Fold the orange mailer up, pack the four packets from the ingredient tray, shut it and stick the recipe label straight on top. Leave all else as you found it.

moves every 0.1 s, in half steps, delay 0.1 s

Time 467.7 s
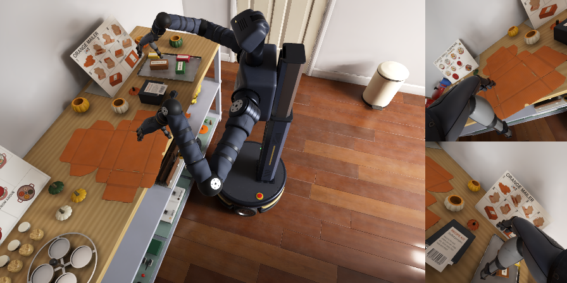C554 R408722550500600500401500514096t515488623i521606624m504606625r487607622l472604602e476714601 L430728422500600500599500487096t515512623i521394624m504394625r487393622l472396602e488728364

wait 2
R501502496496500499500
R501504490490500499500
R503506484485500500500e505500506
R505508476480502498500e508504509
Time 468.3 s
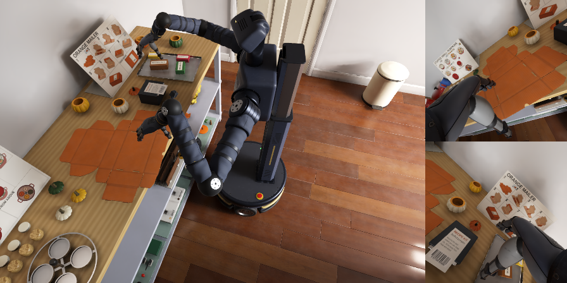C554 R408722548501600495401501513096t515488623i521606624m504606625r487607622l472604602e476715601 L430728422500600500599500487096t515512623i521394624m504394625r487393622l472396602e488728364

R507508471472502496500e503506503
R509508463466502494500e508508509
R513506458461504490500e511510512
R514502452455506489500e510514509
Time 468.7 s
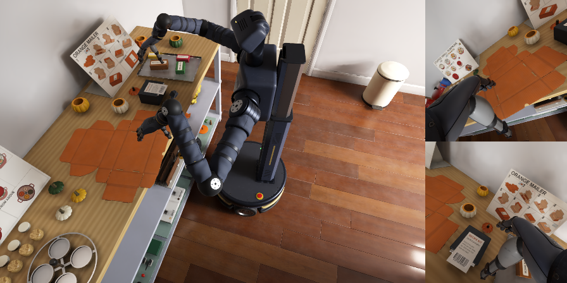C554 R410724540504596473401508514096t515488623i521606624m504606625r487607622l472604602e478716603 L430728422500600500599500487096t515512623i521394624m504394625r487393622l472396602e488729364

R517498449448508484500e513514512
R522492446443510481500e516516515
R527482445439512475500e516512515
R528474448432514469500e518514516
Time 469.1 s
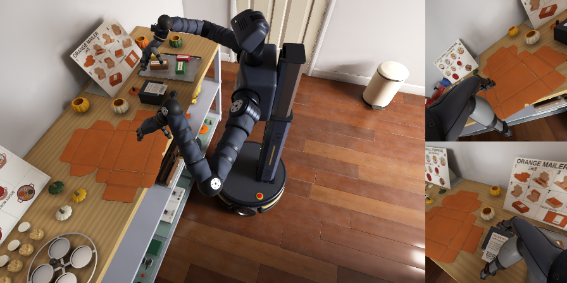C554 R415722527513576436405527514096t515488623i521606624m504606625r487607622l472604602e481719605 L430728422500600500599500487096t515512623i521394624m504394625r487393622l472396602e488728364

R527464452428518462500e520518516
R525452459424520454500e519518514
R522442467422520447500e522516517
R516434480420520440500e524518518
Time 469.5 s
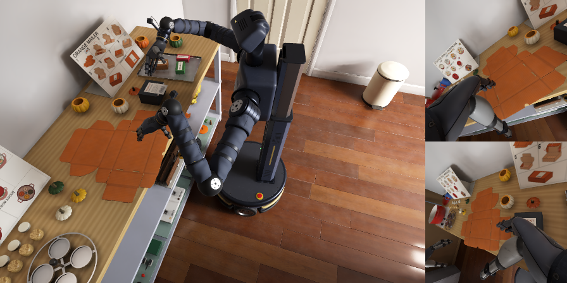C554 R421711515518525405421561501096t515488623i521606624m504606625r487607622l472604602e485722609 L430728422500600500599500486096t515512623i521394624m504394625r487393622l472396602e488728364

R510428495416520433500e525520516
R498426512414520424500e530518519
R489430528414520418500e528516517
R479438535414516411500e528518517
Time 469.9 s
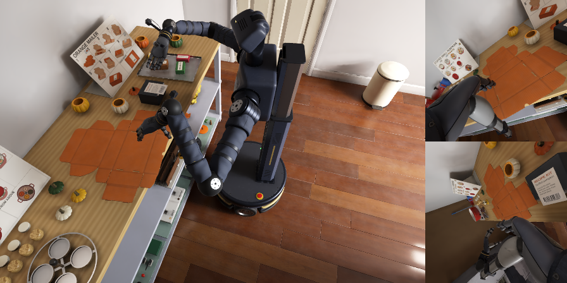C554 R421692515496458409460584463096t515488623i521606624m504606625r487607622l472604602e490726612 L430728422500600500599500486096t515512623i521394624m504394625r487393622l472396602e488728364

R474450530414510410500e519508512
R472468517418506404500e510498507
R468490509422502399500e508498507
R465514506422502397500e503494503
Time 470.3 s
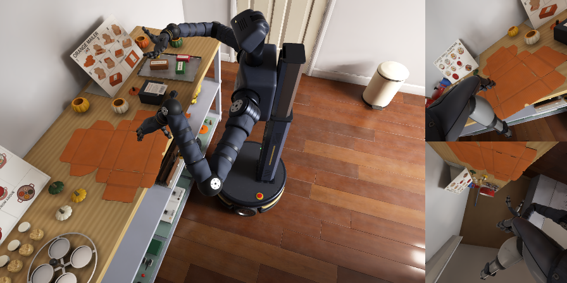C554 R413682522446433449510555417096t515488623i521606624m504606625r487607622l472604602e495727615 L430728422500600500599500487096t515512623i521394624m504394625r487393622l472396602e488729364

R462540507425504394500
R460560515428508391500
R459560532432516398500
R457542552439528413500
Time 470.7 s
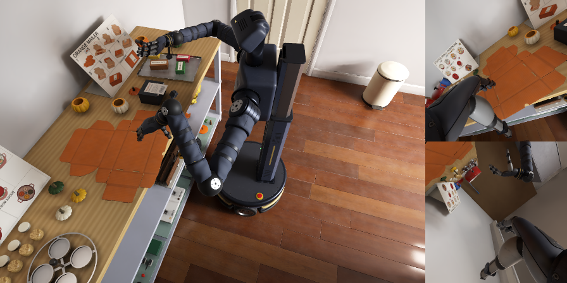C554 R403693526404479482522484404096t515488623i521606624m504606625r487607622l472604602e495725616 L430728422500600500599500487096t515512623i521394624m504394625r487393622l472396602e488728364

R459524567445536425500
R467520574449538433500
R480526573452540438500
R495532565456540439500
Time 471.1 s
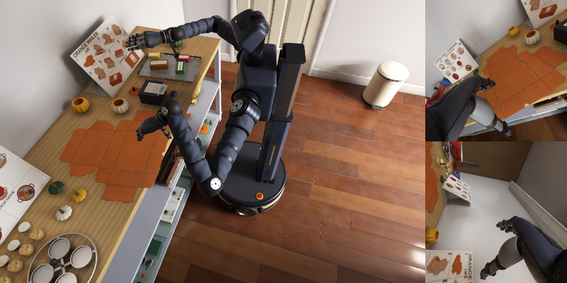C554 R395702542406533506476445420096t515488623i521606624m504606625r487607622l472604602e496720618 L430728422500600500599500487096t515512623i521394624m504394625r487393622l472396602e488728364

R508536557460538440500
R520536550465536443500
R533536543469534445500e507474506
R542536535470532447500e503472503
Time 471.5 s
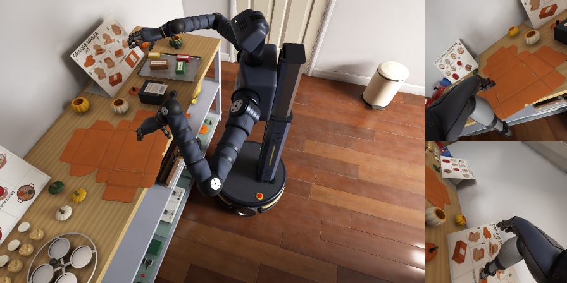C554 R398712555434574513431447450096t515488623i521606624m504606625r487607622l472604602e497716618 L430728422500600500599500487096t515512623i521394624m504394625r487393622l472396602e488728364

R548532529473532450500e501480502
R551528526478530454500e504482501
R554524521484526457500e504480501 Le498502501
R556520517487524459500
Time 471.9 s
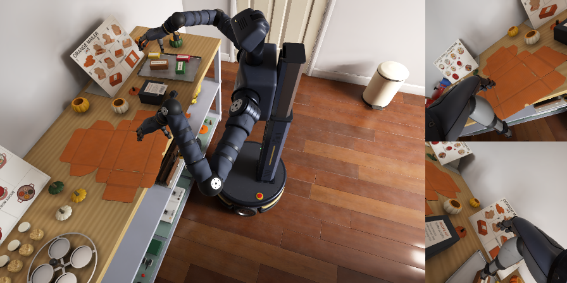C554 R411720561468595508407471478096t515488623i521606624m504606625r487607622l472604602e498711619 L430728422500600500599500486096t515512623i521394624m504394625r487393622l472396602e489728364

R552514514488522463500
R549508511491518468500
R547506510494516471500
R541504508495514474500
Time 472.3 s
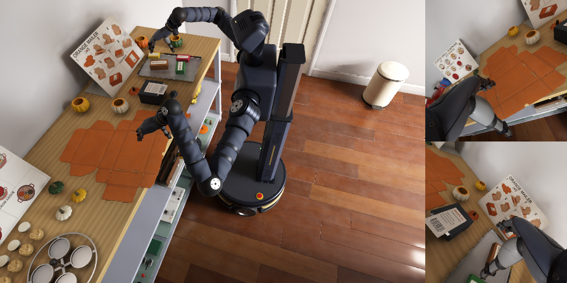C554 R424724564496600503400496495096t515488623i521606624m504606625r487607622l472604602e499708620 L430728422500600500599500487096t515512623i521394624m504394625r487393622l472396602e488729364

R536502507496512478500
R528502504497508482500
R522500504500506487500
R514500502500504494500
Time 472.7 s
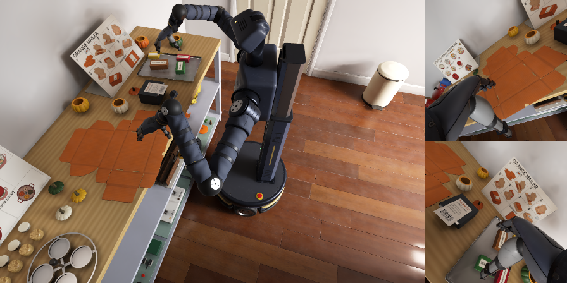C554 R432724565511599500401511503096t515488623i521606624m504606625r487607622l472604602e499707620 L430728422500600500599500487096t515512623i521394624m504394625r487393622l472396602e488729364

R508500500499502496500
hold
hold
hold
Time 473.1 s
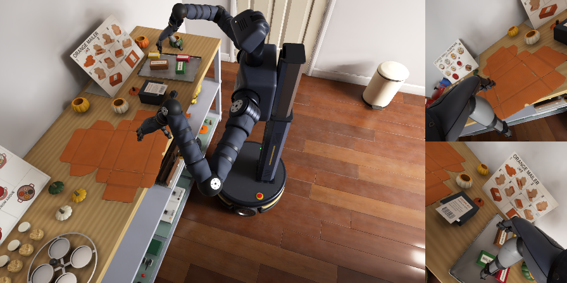C554 R433724565514599499401514505096t515488623i521606624m504606625r487607622l472604602e500706620 L430728422500600500599500487096t515512623i521394624m504394625r487393622l472396602e488729364

B500500503
B500500508
B500500515
B500500522
R499500498 L501500498 B501500529
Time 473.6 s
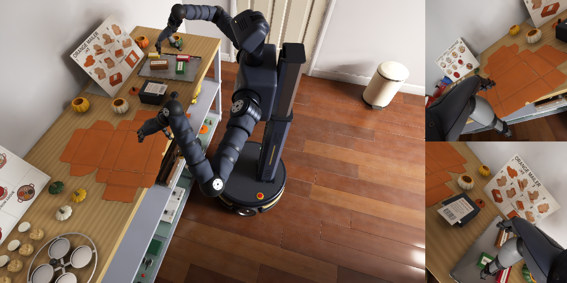C554 R431724563514599500401514503096t515488623i521606624m504606625r487607622l472604602e497706619 L432728419500600500599500489096t515512623i521394624m504394625r487393622l472396602e491729362

B501500535
L501500498 B501500540
B501500546
B501500552
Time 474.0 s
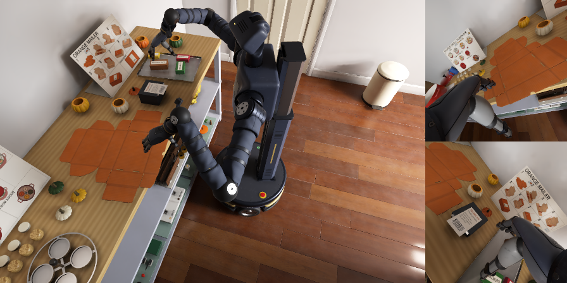C554 R424724550514599501401514492096t515488623i521606624m504606625r487607622l472604602e483706612 L439728407500600500600500499096t515512623i521394624m504394625r487393622l472396602e504728357

R501500498 B500500557
R501500498500498500500 B501500561
L502500499 B501500565
B501500569
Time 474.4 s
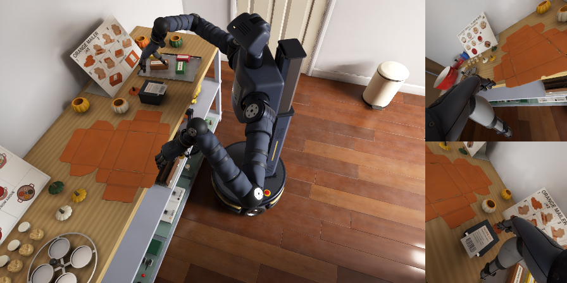C554 R415724527514599504404514475096t515488623i521606624m504606625r487607622l472604602e462706599 L455728389500600500599500517096t515512623i521394624m504394625r487393622l472396602e528728351

B501500573
R501498498 B501500576
B501500578
B502500580
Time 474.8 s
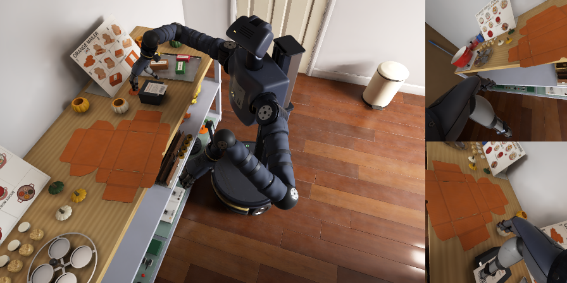C554 R409724496513599507413514454096t515488623i521606624m504606625r487607622l472604602e439706576 L480728371500600500592500538096t515512623i521394624m504394625r487393622l472396602e559728350

B502500582
B501500583
B501500583
B501500582
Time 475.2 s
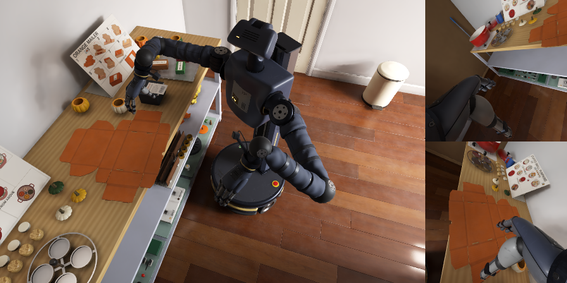C554 R412724461511599510427514433096t515488623i521606624m504606625r487607622l472604602e420706546 L511728357500600500580500560096t515512623i521394624m504394625r487393622l472396602e593728357

B501500581
B502500580
B502500579
B501500576
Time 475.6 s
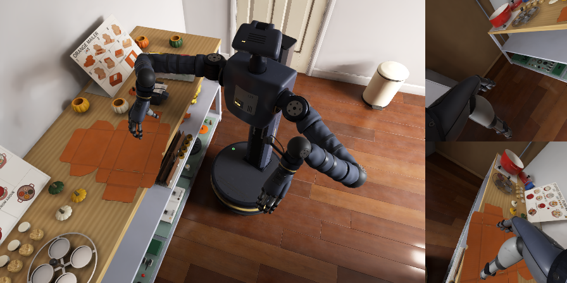C554 R423724427508599512446514417096t515488623i521606624m504606625r487607622l472604602e410706512 L545728352500600500562500578096t515512623i521394624m504394625r487393622l472396602e625728372

B501500573
B501500569
R499500502 B501500566
B501500561
